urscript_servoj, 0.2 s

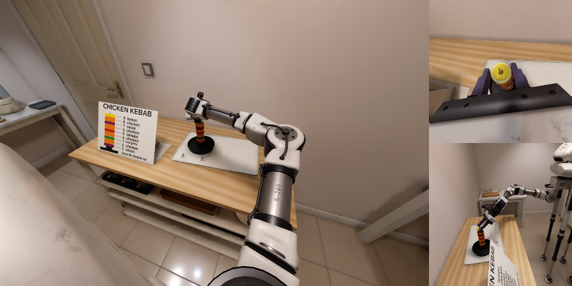R joints 0 103 -94 83 59 -59 -116, 821 478 216, 66 41 -63, 53 -85 0, 44. Torso joints 624. Base. Camera 244 43 608, 67 39 -63, 50 -86 0
servoj([0.0029, 1.7978, -1.6389, 1.4503, 1.0330, -1.0228, -2.0288])
rq_move(152)
set_torso([0.624])
set_base([0.000, 0.000, 0.0000])

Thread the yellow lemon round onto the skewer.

servoj([0.0035, 1.7778, -1.6516, 1.4576, 1.0055, -1.0143, -2.0113])
rq_move(108)
